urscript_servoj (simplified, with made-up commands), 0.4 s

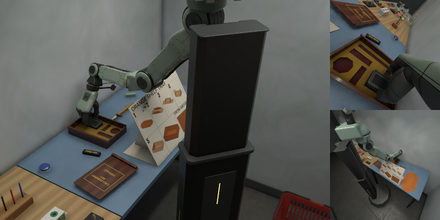R joints -34 32 53 28 -85 -101, 512 387 45, 17 -8 -98, -64 75 -17, 31, tips 19 20 149, 19 88 150, 8 54 75, -14 52 68. Torso joints 830. Base. Camera -1051 508 1093, 80 -26 -54, -30 -95 2
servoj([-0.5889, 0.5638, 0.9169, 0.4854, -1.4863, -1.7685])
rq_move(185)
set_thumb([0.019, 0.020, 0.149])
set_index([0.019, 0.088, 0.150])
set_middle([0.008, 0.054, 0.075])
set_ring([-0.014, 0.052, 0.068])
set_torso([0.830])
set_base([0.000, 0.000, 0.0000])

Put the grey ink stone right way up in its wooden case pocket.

servoj([-0.5962, 0.6286, 0.7851, 0.4751, -1.4793, -1.7632])
rq_move(218)
set_thumb([0.020, 0.041, 0.145])
set_index([0.022, 0.067, 0.145])
set_middle([0.008, 0.053, 0.076])
set_base([0.000, 0.000, 0.0001])
